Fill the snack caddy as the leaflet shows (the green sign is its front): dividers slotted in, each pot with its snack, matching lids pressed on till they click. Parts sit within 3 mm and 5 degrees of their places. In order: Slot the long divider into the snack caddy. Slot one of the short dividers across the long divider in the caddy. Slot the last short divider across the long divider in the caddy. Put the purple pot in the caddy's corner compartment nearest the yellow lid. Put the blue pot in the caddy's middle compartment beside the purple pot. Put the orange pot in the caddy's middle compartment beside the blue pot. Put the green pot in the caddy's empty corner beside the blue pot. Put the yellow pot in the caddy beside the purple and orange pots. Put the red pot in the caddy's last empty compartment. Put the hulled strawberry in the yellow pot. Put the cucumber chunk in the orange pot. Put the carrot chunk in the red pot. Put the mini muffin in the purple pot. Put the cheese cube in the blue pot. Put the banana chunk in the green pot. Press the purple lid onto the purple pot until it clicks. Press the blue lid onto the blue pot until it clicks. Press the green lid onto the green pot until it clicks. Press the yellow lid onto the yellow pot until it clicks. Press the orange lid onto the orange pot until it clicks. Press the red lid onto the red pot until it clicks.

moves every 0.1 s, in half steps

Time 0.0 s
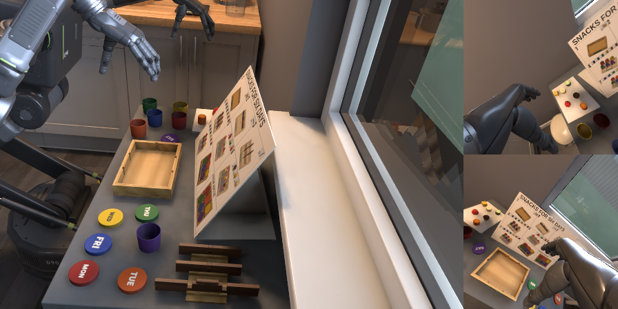C534 R449582448500600500600500502096t515488623i521606624m504606625r487607622l472604602e384590412 L476589547500600500400500498096t515512623i521394624m504394625r487393622l472396602e441567621

R497496502 L497498502
B500498500
B499492500
R498498501 B498483501
R498500497 B497475501
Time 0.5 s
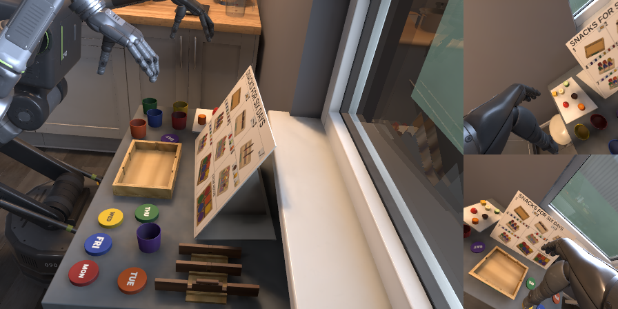C534 R448582444500600500600500502096t515488623i521606624m504606625r487607622l472604602e384590409 L475589543500600500400500498096t515512623i521394624m504394625r487393622l472396602e441567617

B497467501
B496460501
L500498500 B495454502
B494448502
B494444502
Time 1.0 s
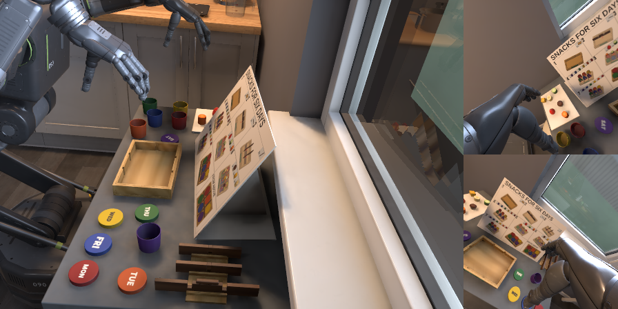C534 R447582421500600500600500503096t515488623i521606624m504606625r487607622l472604602e383590387 L473589520500600500400500497096t515512623i521394624m504394625r487393622l472396602e438567596

B494440503
B494438503
B493436502
B493437502
B493438502
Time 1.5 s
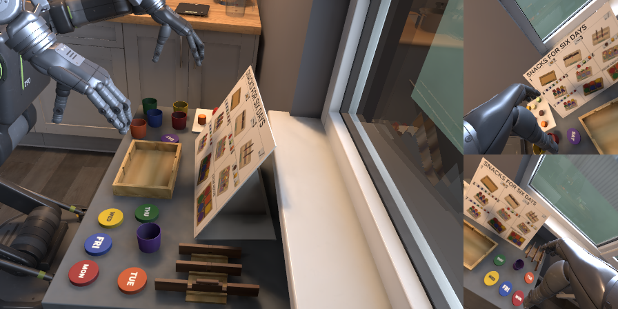C534 R445582388500600500600500504096t515488623i521606624m504606625r487607622l472604602e381590355 L471589487500600500400500497096t515512623i521394624m504394625r487393622l472396602e435567564

B494440503
B494443502
B495448502
B495454502
B496460502
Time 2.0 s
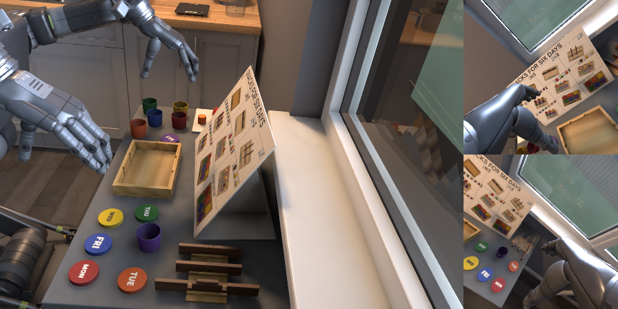C534 R444582361500600500600500504096t515488623i521606624m504606625r487607622l472604602e381590326 L469589460500600500400500496096t515512623i521394624m504394625r487393622l472396602e432567536

B496467501
B497475501
B498482501
B499491500
hold
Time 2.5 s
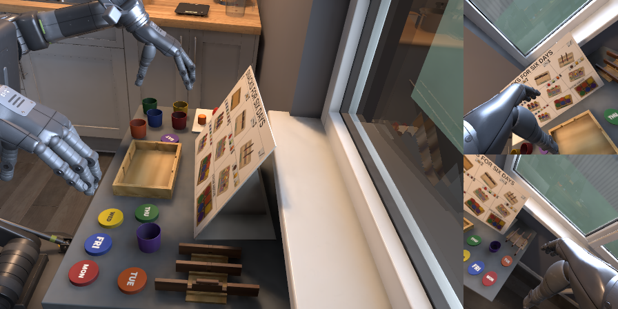C534 R444582351500600500600500505096t515488623i521606624m504606625r487607622l472604602e381590314 L468589451500600500400500496096t515512623i521394624m504394625r487393622l472396602e431567525

hold
hold
hold
hold
hold
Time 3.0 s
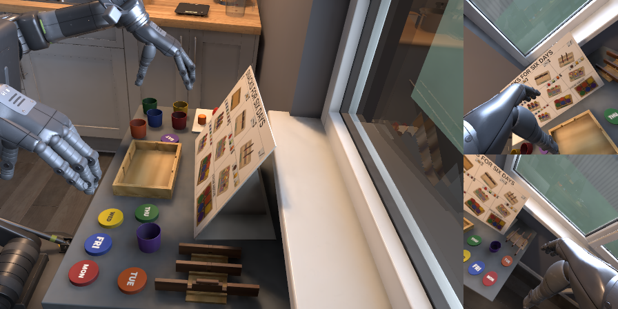C534 R444582351500600500600500504096t515488623i521606624m504606625r487607622l472604602e380590314 L468589451500600500400500496096t515512623i521394624m504394625r487393622l472396602e431567524

hold
hold
E503500
E521498
E551494
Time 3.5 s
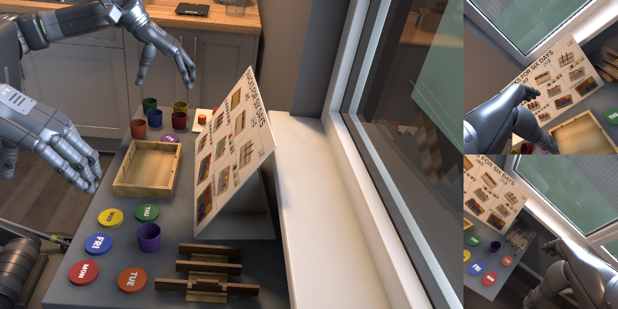C534 R444582351500600500600500505096t515488623i521606624m504606625r487607622l472604602e380590314 L468589451500600500400500496096t515512623i521394624m504394625r487393622l472396602e431567524

E583490
E604488
E605488
E585491
hold
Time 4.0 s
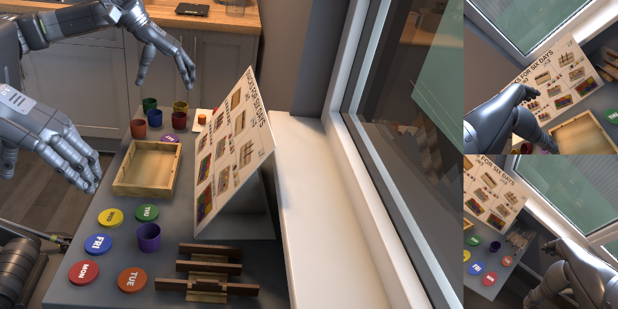C534 R444582351500600500600500504096t515488623i521606624m504606625r487607622l472604602e380590314 L468589451500600500400500496096t515512623i521394624m504394625r487393622l472396602e431567524

hold
hold
hold
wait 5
R500498506502498500500
R501498512504498498500
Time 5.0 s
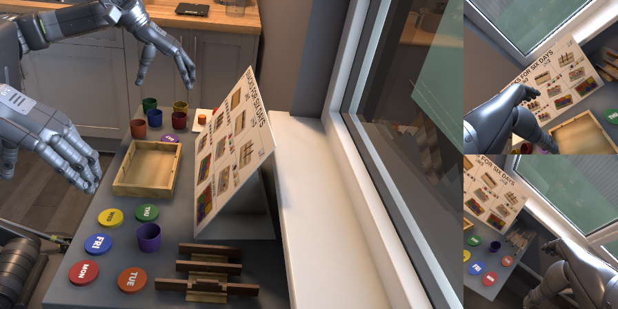C534 R444582352500600500600500505096t515488623i521606624m504606625r487607622l472604602e380590314 L468589451500600500400500496096t515512623i521394624m504394625r487393622l472396602e431567524

R503498518508496498500e492498498
R505498522510496496500e490496498
R505498526514494499500e490494498
R507500530516494497500e488496497
R508498536520492497500e488494497
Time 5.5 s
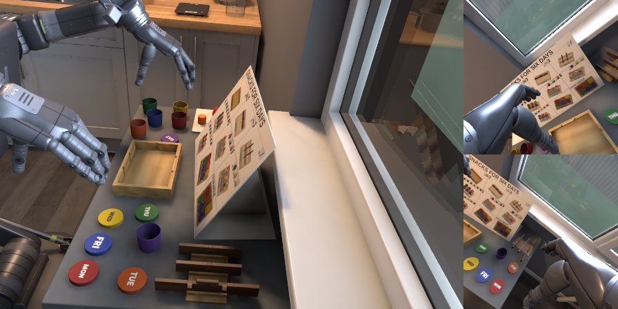C534 R446582357501599510600498509096t515488623i521606624m504606625r487607622l472604602e379590314 L468589451500600500400500496096t515512623i521394624m504394625r487393622l472396602e431567524

R508496540522492497500e484494495
R508494544526492497500e482494495
R508492548530492497500e482494495
R506488552534494497500e478492495
R506484554538494498500
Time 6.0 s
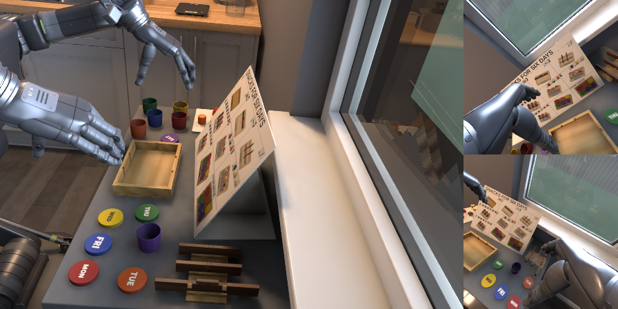C534 R448582369502595532599493514096t515488623i521606624m504606625r487607622l472604602e375588313 L468589451500600500400500496096t515512623i521394624m504394625r487393622l472396602e431567524

R506480554542496498500
R508476552546498500500
R508470550550500502500e474490493
R510464548556502502500e474484497
R512456543560504505500e470484497
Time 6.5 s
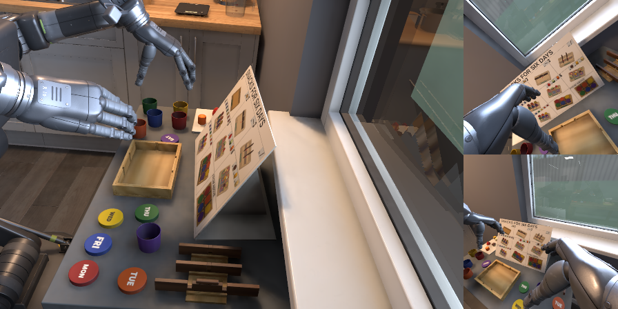C534 R450575382501575566599488512096t515488623i521606624m504606625r487607622l472604602e371586312 L468589451500600500400500496096t515512623i521394624m504394625r487393622l472396602e431567524

R513450535564508507500e472484497
R513442525568510509500
R511440514570510513500
R510440504569510515500
R506446494563508517500
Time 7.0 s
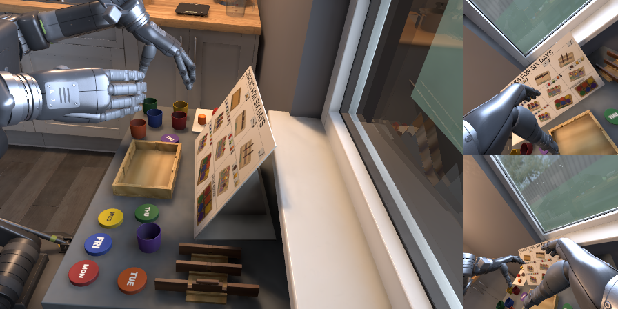C534 R454560388502528596600494500096t515488623i521606624m504606625r487607622l472604602e364582312 L468589451500600500400500496096t515512623i521394624m504394625r487393622l472396602e431567524

R505452486559508517500
R507454476557510518500
R511460466557512520500
R518464455557516522500
R524472445557520524500
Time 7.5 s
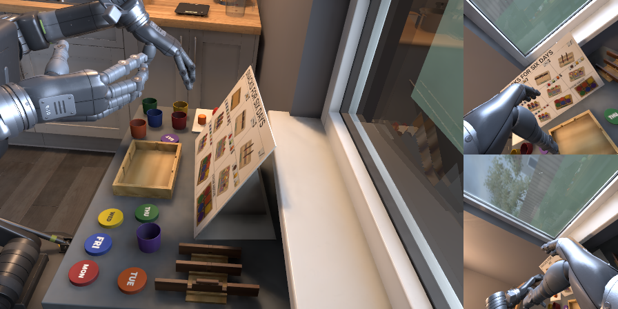C534 R457548381511481597599513491096t515488623i521606624m504606625r487607622l472604602e357579312 L468589451500600500400500496096t515512623i521394624m504394625r487393622l472396602e431567524

R529482433557524526500e470486503
R531494423555528528500e468488503
R534510413555532534500e468486505
R530522407555534536500e468490505
R528542401554534540500e470486507
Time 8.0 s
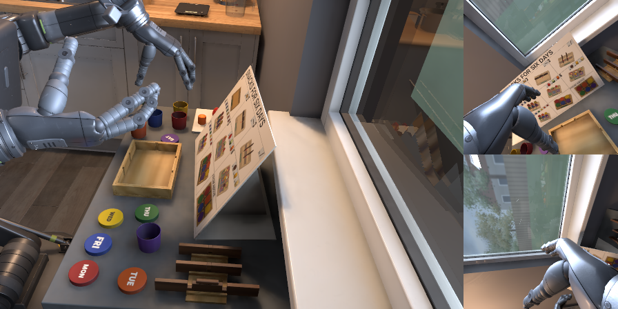C534 R465547363538449577590540482096t515488623i521606624m504606625r487607622l472604602e349576313 L468589451500600500400500496096t515512623i521394624m504394625r487393622l472396602e431567524

R522556401552534542500e468488507
R514572401550536544500e468490507
R504584404550536548500e468488509
R492596412550534550500e468490509
R481610419552532554500e468492509
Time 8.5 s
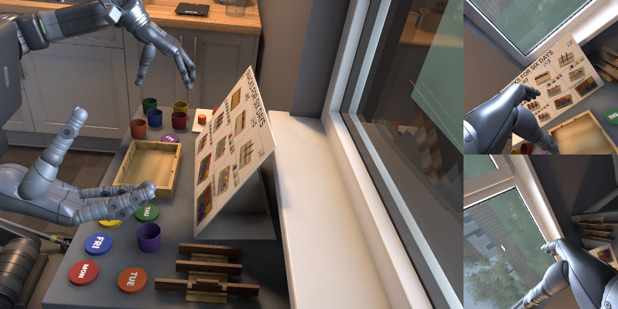C534 R471566335579447532559580486096t515488623i521606624m504606625r487607622l472604602e341573314 L468589451500600500400500496096t515512623i521394624m504394625r487393622l472396602e431567524

R473618429556530554500e470492509
R472620447564528557500e484496505
R483618465582530559500e508510496
R506598490594534556500e541518488
R528566509592536548500e563530481
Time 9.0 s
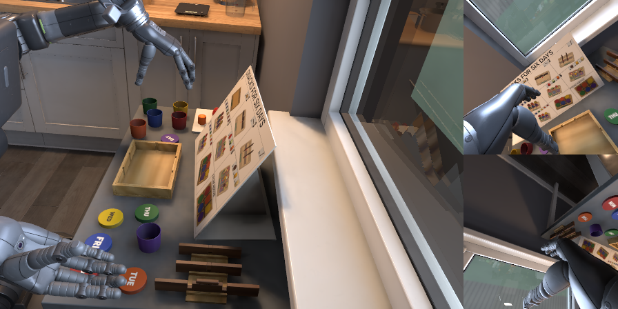C534 R468596321598487487517593532096t515488623i521606624m504606625r487607622l472604602e340574315 L468589451500600500400500496096t515512623i521394624m504394625r487393622l472396602e431567524

R539542522580534539500
R539526528571534533500
R535522531565534531500
R529518533561536531500
R524516537559536530500
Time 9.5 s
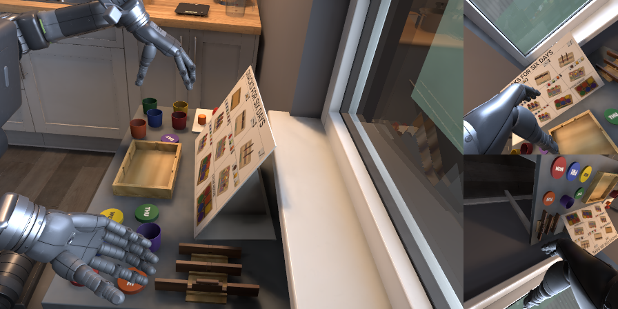C534 R476606326588531465509562578096t515488623i521606624m504606625r487607622l472604602e358582312 L468589451500600500400500496096t515512623i521394624m504394625r487393622l472396602e431567524

R520514541557536532500
R516512543553534532500
R512510543549534532500
R508508544547532532500
R504508546545532532500e558530512
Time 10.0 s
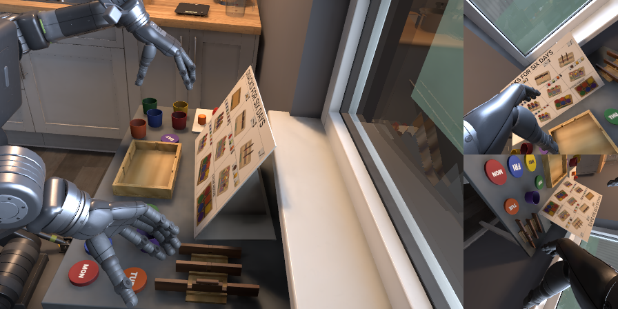C534 R479612336563569464522528593096t515488623i521606624m504606625r487607622l472604602e374588313 L468589451500600500400500496096t515512623i521394624m504394625r487393622l472396602e431567524

R502506544541530532500
R500506544537530532500
R500500542535528529500
R496500540531524529500e543522516
R496500538529522529500e539522516
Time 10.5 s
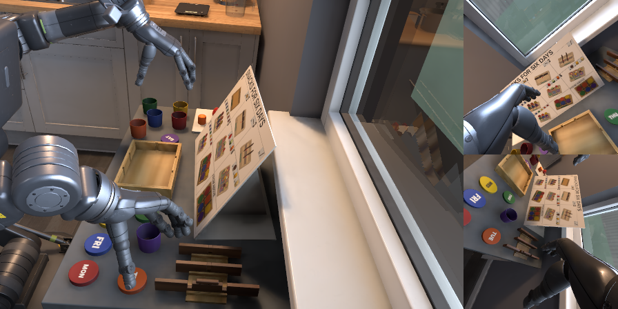C534 R479614346535591478541506591096t515488623i521606624m504606625r487607622l472604602e385594316 L468589451500600500400500496096t515512623i521394624m504394625r487393622l472396602e431567524

R494500536525520527500e535522516
R497496534521520525500e533516515
R495496532519518523500e529516515
R495496528517516521500e525512513
R493498524515512519500e520512511
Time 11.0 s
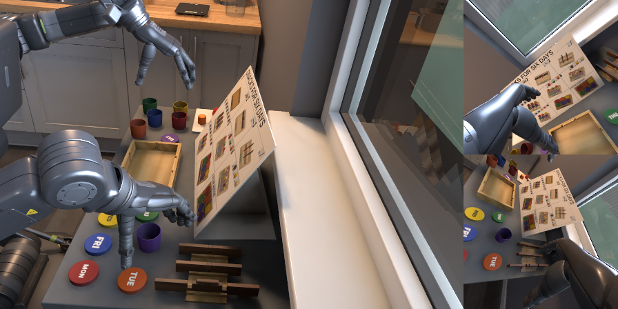C534 R477615354512599492554500584096t515488623i521606624m504606625r487607622l472604602e393598320 L468589451500600500400500496096t515512623i521394624m504394625r487393622l472396602e431567524

R493498520511510516500e520510511
R495496518509508514500e518508511
R497496514506508510500e514506509
R498496510504504506500
R498498506502502504500
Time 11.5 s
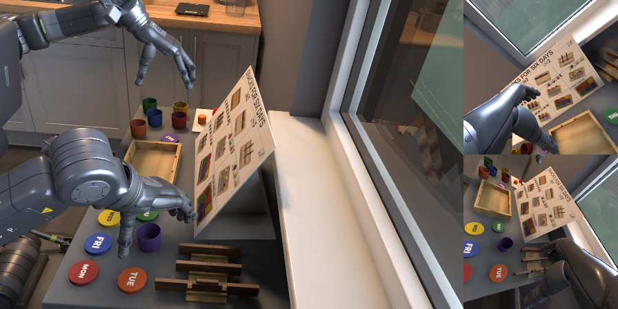C534 R476615358501600499560500580096t515488623i521606624m504606625r487607622l472604602e397600322 L468589451500600500400500496096t515512623i521394624m504394625r487393622l472396602e431567524

hold
hold
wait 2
R496496502
R496494504
R496494504
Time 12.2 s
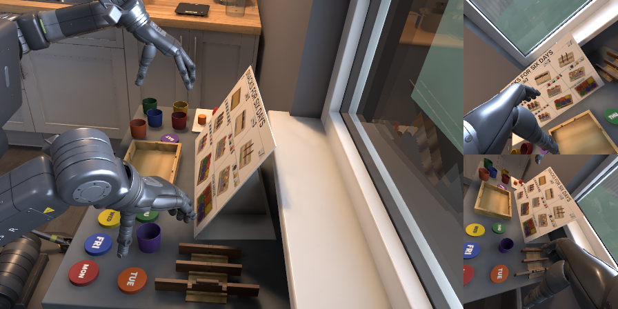C534 R476615358500600500560500580096t515488623i521606624m504606625r487607622l472604602e397600322 L468589451500600500400500496096t515512623i521394624m504394625r487393622l472396602e431567524

hold
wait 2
Rr500499500
Ri501500500m501500500r500482501l500495503
Ri502500500r501452490l503467506
Ri502500500m502500500r502438461l507440489
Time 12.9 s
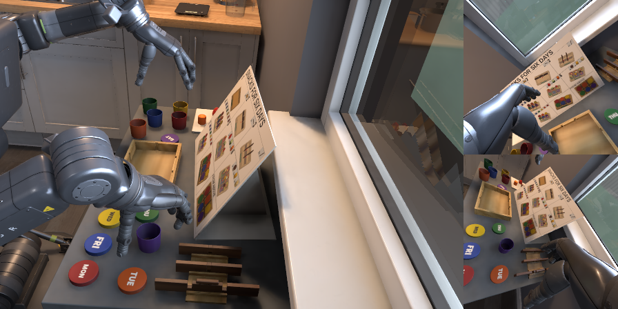C534 R476614359500600500560500580096t515488623i522605624m505606625r488570617l474582609e397600322 L468589451500600500400500496096t515512623i521394624m504394625r487393622l472396602e431567524

Rr502457450l507444460
Rl502472455
Rr501498481
Rl501500492
R500498502t500502501i500495501m500498500r500500495l501500496 L498500504
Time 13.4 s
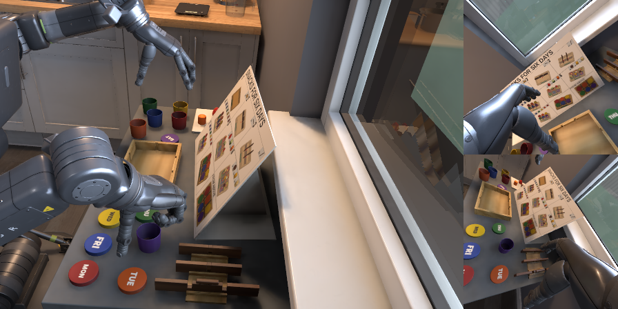C534 R476614359500600500560500580096t515488623i523605624m506606625r490540568l479539563e397600322 L468589451500600500400500496096t515512623i521394624m504394625r487393622l472396602e431567524

R510510502500492496500t500507501i500489501m500492500 L491508528500508500500e488496538
R522524501498484492500t500511501i501486501m500488500 L485520559500516500500e477502575
R536538502496474490500t500513501i501488500m500488500l500500499 L480530591500524500500e465524609
R546546502495468488500t500512500i500489500m500488500 L475538607500528500500e455542620
R552552500495464486500t500512500i500489500m500488500 L473542613500530500500
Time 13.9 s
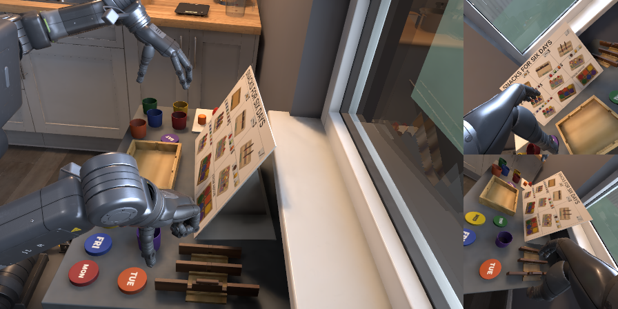C534 R484623359507600498544498590068t515505625i524585626m506589625r490540566l479539560e402603325 L464596469500600500401500512096t515512623i521394624m504394625r487393622l472396602e425571543

R552552500495466484500t500512500i500488500m500488500 L473542611500530500500
R550552498495466484500t500512500i500488500m500488500 L473540609500532500500e423564607
R550552498495464486500t500511500i500488500m500488500 L473540609500532500500
R550554498495464486500t500510500i500494500m500488500 L473542611500530502500
R548552500495466486500t500509500i500494500m500495500 L475542611500530502500
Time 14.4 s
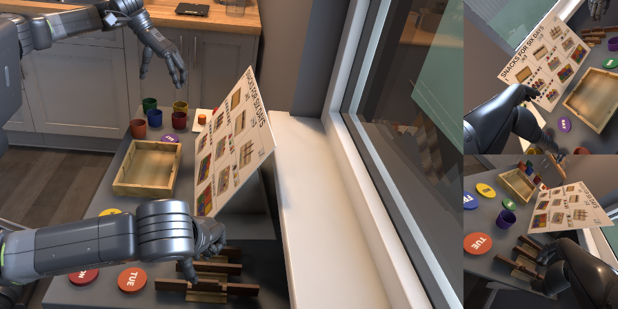C534 R497636358520598499515498599033t515522625i524569626m506570625r490540566l479539560e413607335 L458607495500600500407500538096t515512623i521394624m504394625r487393622l472396602e405585569

R538548498495472486500t500503500m500495500 L475540611500530500500
R528540497496478490500t500504500 L475540611500532500500
R514524499498486494500t500505499i500497499m500496499 L473540611500532500500
R506508500t500501500i500500499m500499500 L473542611500530500500
Rt500501500i500501500 L473542609500530500500
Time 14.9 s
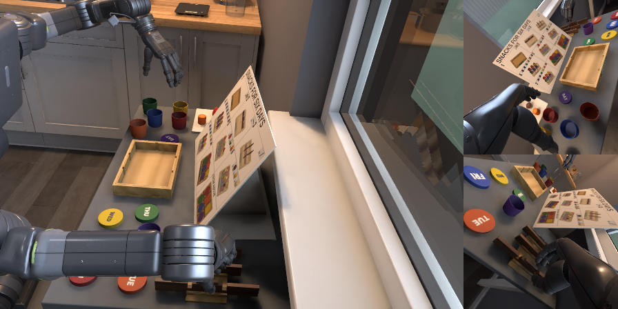C534 R503644358525597500502499600024t515527624i524565625m506566625r490540566l479539560e419607342 L452617522500600500420500560096t515512623i521394624m504394625r487393622l472396602e377590583

R498498500 L476540605500530500500
L480534593500526500500
L483528575500520500500
L488516546500512500500
hold
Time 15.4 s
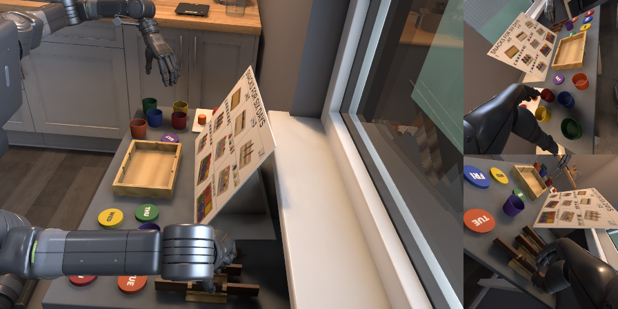C534 R503644358525597500502499600024t515527624i524567625m506566625r490540566l479539560e419607342 L449624540500600499432501573096t515512623i521394624m504394625r487393622l472396602e363588586

hold
L498498498502500500500
hold
hold
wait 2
R500498498 L498496500
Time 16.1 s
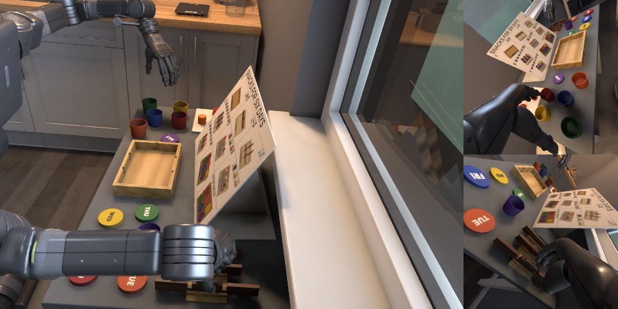C534 R503644358525597500502499600024t515527624i524567625m506566625r490540566l479539560e419607342 L448624540500600500432500573096t515512623i521394624m504394625r487393622l472396602e362588586

R500498496
hold
hold
hold
R492504506
R486514511
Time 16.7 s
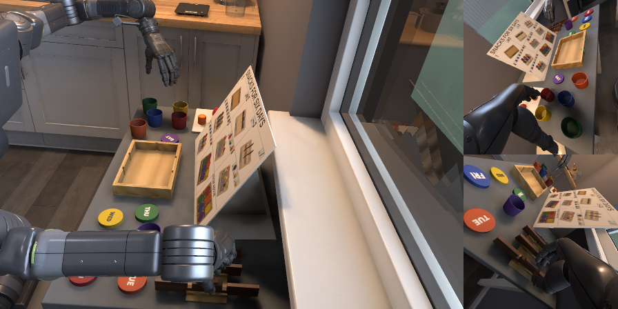C534 R503644358525597500502499600024t515527624i524567625m506566625r490540566l479539560e419607342 L448624540500600500432500573096t515512623i521394624m504394625r487393622l472396602e362588586

R486532509
R492542504500502498500
R498538502 L498498498
R500524500
hold
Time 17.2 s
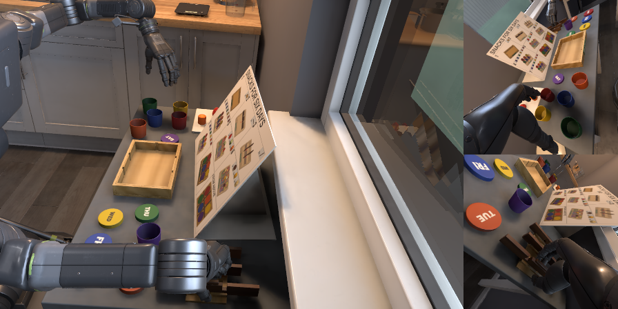C534 R502652359526597500503499600024t515527624i524567625m506566625r490540566l479539560e417612341 L448624540500600500432500573096t515512623i521394624m504394625r487393622l472396602e362588586

R498502500
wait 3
Rt500507500i498497500m498496500
Rt500510499i498493498m498493497
Rt501511498
Rt502511498i499493498m500493497
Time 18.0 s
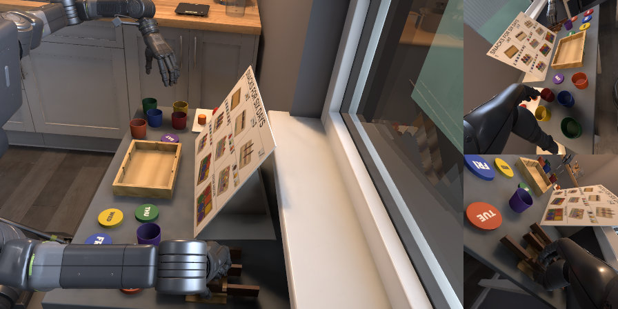C534 R501653359526597500503499600010t516536624i522561624m504560623r490540566l479539560e416612341 L448624540500600500432500573096t515512623i521394624m504394625r487393622l472396602e362588586

Rt502510498i499493498m500494497
Rt501510498i499493498m500494497
Rt501513496m500494497
Rt501514495
hold
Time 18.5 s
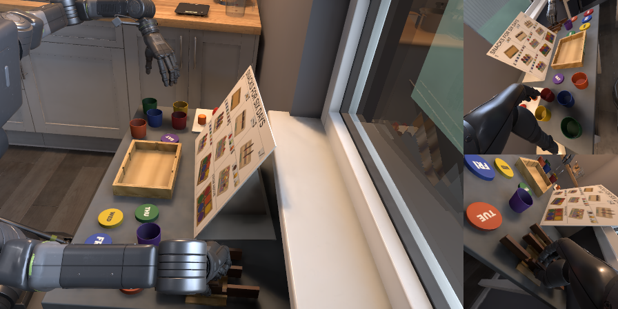C534 R501653359526597500502499600004t516540624i521559624m504559622r490540566l479539560e416612341 L448624540500600500432500573096t515512623i521394624m504394625r487393622l472396602e362588586

hold
R498484500
R498468502
R494442508502510498500
R487430521502522496500
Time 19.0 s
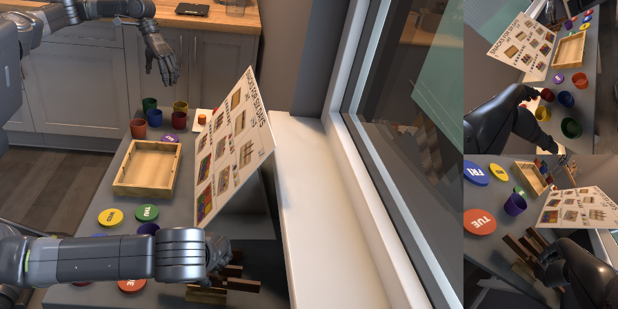C534 R501645360527596499506499600003t516541624i521559624m504558622r490540566l479539560e416611340 L449624540500600500432500573096t515512623i521394624m504394625r487393622l472396602e362588586

R474434545504534494500e452502454
R463450571506540494500e444508452
R452472588508542494500e444512458
R450484596508542494500
R450492598508540492500
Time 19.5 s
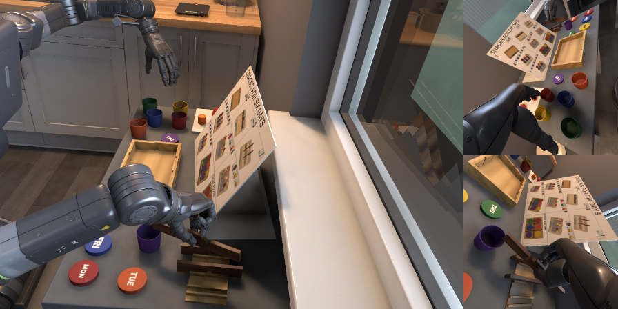C534 R492637378530595494539494592003t516541624i521559624m504558622r490540566l479539560e404613329 L448624540500600500432500573096t515512623i521394624m504394625r487393622l472396602e363589586

R450496598508540492500
R450498596508542492500
R450498598508542494500
R450500598508542494500
R452498596506542494500
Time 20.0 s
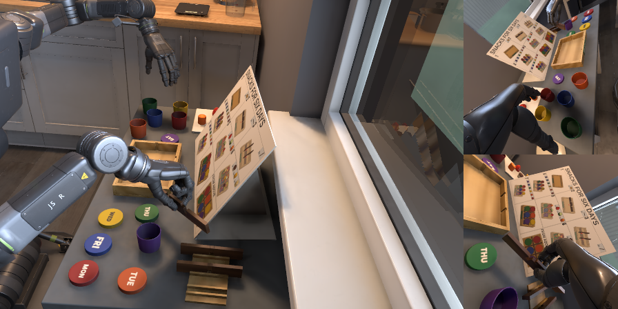C534 R480637402533594488567486573003t516541624i521559624m504558622r490540566l479539560e402617330 L448624540500600500432500573096t515512623i521394624m504394625r487393622l472396602e363589586

R452498596506542492500
R454496594506542492500
R454498594508542492500
R452498596506544492500
R452498596506544492500
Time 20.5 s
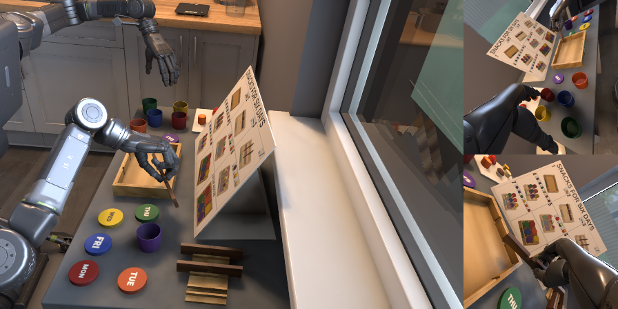C534 R469637425533593481587478544003t516541624i521559624m504558622r490540566l479539560e414630350 L448624540500600500432500573096t515512623i521394624m504394625r487393622l472396602e363589586

R454496592506540494500
R465496569504530496500
R476496541502520496500
R485500523500514498500
R485500523502510498500e519488535
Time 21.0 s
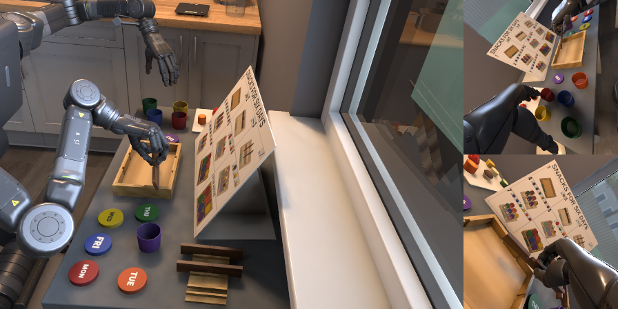C534 R462637438532592477593474524003t516541624i521559624m504558622r490540566l479539560e422635373 L448624540500600500432500573096t515512623i521394624m504394625r487393622l472396602e363589586

R487500527502510498500e535456519
R485496533502508498500e560406507
R485498531502510498500e576346501
R481506535502518500500e579310531
R472512549504530498500e566300589
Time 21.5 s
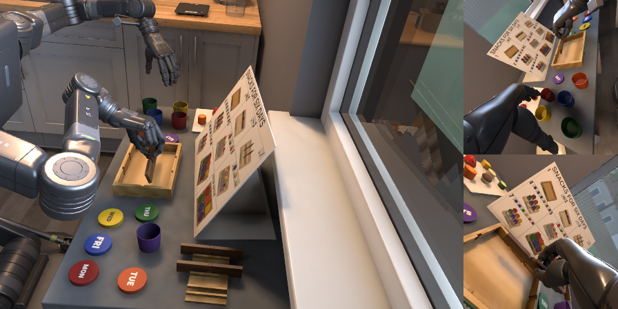C534 R458638447531592476595471513003t516541624i521559624m504558622r490540566l479539560e436609377 L448624540500600500432500573096t515512623i521394624m504394625r487393622l472396602e363588586

R470522553504532496500e539350616
R478528539504528496500e514418599
R487526519504518498500e502472556
R494514506e499494528
hold
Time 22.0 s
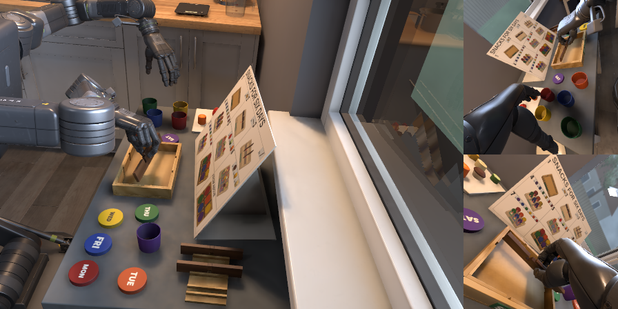C534 R455643454529592473595469497003t516541624i521559624m504558622r490540566l479539560e441589395 L448624540500600500432500573096t515512623i521394624m504394625r487393622l472396602e363588586

hold
hold
R498498498500496500500
R498498496500484502500e501476484
R498500492502476504500e499460474
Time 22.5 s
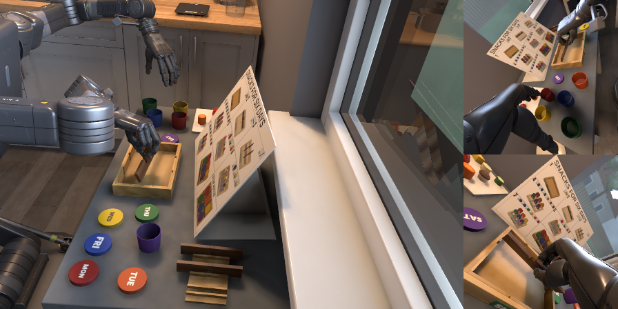C534 R455643454530592474595470503003t516541624i521559624m504558622r490540566l479539560e441588394 L448624540500600500432500573096t515512623i521394624m504394625r487393622l472396602e363588586

R498502492502480504500e499466480
R498504496500492502500e500488494
R498506500498498500500
R500506500498498500500
R498506500498498500500
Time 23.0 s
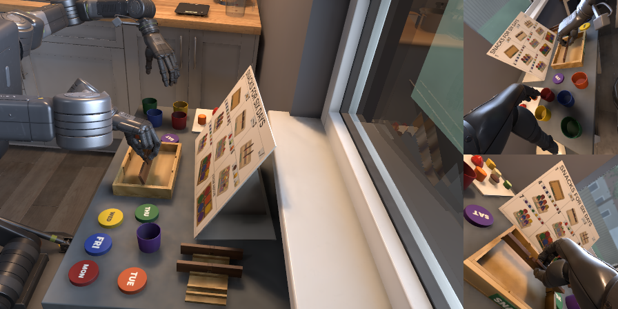C534 R455645454531592476595471510003t516541624i521559624m504558622r490540566l479539560e441584392 L448624541500600500432500573096t515512623i521394624m504394625r487393622l472396602e363589586

R498502500498498500500
R496500502
R498500504502498500500
R498502502
R498502500506500500500
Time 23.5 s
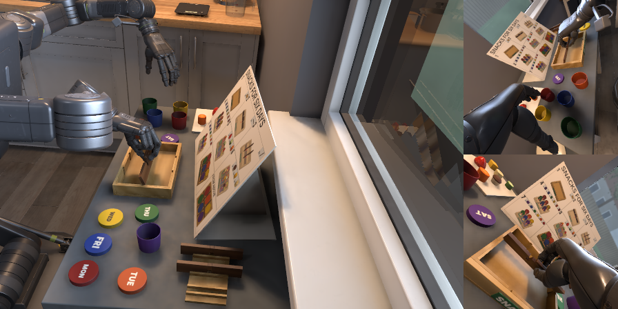C534 R455646455531592476595471510003t516541624i521559624m504558622r490540566l479539560e441584392 L448624540500600500432500573096t515512623i521394624m504394625r487393622l472396602e363589586

R496502498504502502500
R496500498504504506500
R500500498501504514500
R504498496501502522500
R506498496501502532500
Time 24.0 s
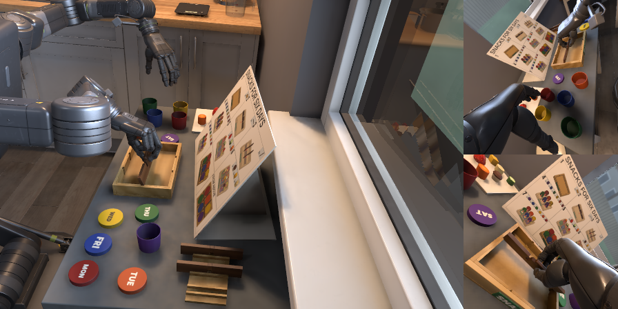C534 R455646454520595478598481508003t517541624i521560624m504558622r490540566l479539560e441585390 L448624540500600500432500573096t515512623i521394624m504394625r487393622l472396602e363589586

R508500496500500536500
R510504496500500538500e497500478
R510508496500500536500e499502484
R508510498501500524500
R502510498
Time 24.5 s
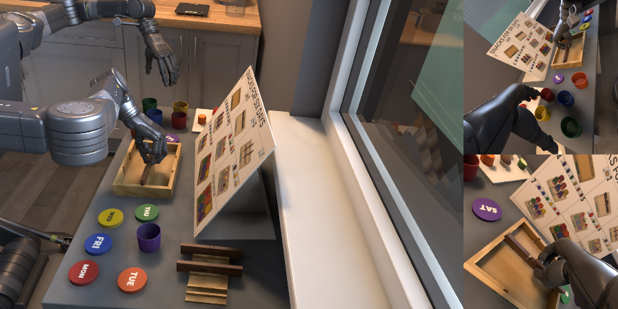C534 R456648454494597478599508508003t517541624i521559624m504558622r490540566l479539560e441586385 L448624540500600500432500573096t515512623i521394624m504394625r487393622l472396602e363589586

R500510498500500502500
R498510498
R500510498
R500510498502500498500
R498510498
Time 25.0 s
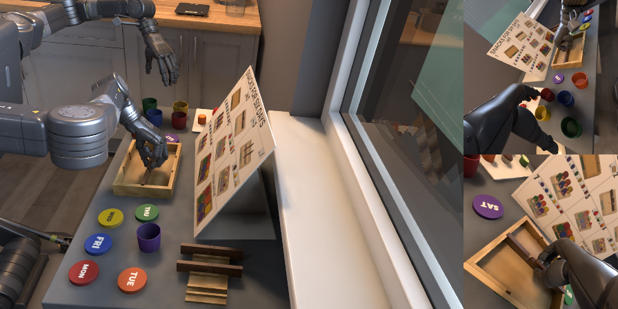C534 R456651454494597478599508508003t517541624i521559624m504558622r490540566l479539560e441588385 L448624540500600500432500573096t515512623i521394624m504394625r487393622l472396602e363589586

R498508498
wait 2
Rt500507498i500497499m500497499
Rt500501500i500499500m500499500
Rt500499500i500501500m500501500
Rt500499500i500502500m500502500
Rt500498499i500503500m500503500
